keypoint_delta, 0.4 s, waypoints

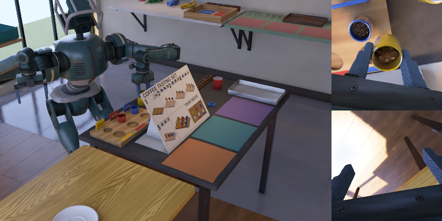R -614 793 1612, -1 100 0, 93 1 37, 110. L -120 887 1856, 0 100 1, 84 -1 55, 43. Base. Camera 1007, 0 47 88, 100 0 0

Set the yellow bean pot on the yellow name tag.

R500500500500501500500501500 L403500377497501496505500501 B500500500
